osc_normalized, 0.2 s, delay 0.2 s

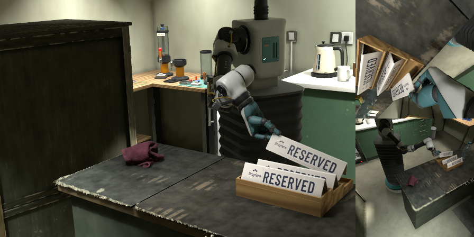R 670 -350 134, 88 44 -21, -29 12 -95, 0, tips 16 36 124, 17 51 125, 7 45 63, -10 43 56, -22 42 51. Base. Camera 1939 -1155 600, -90 34 -26, 37 93 -5

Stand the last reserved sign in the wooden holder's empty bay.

[0.003, 0.000, -0.080, -0.019, 0.025, 0.015, 1.00, -0.021, -0.106, 0.081, -0.025, 0.100, 0.081, 0.000, 0.000, 0.000, 0.000, 0.000, 0.000, 0.000, 0.000, 0.000, 0.000, 0.000, 0.000]
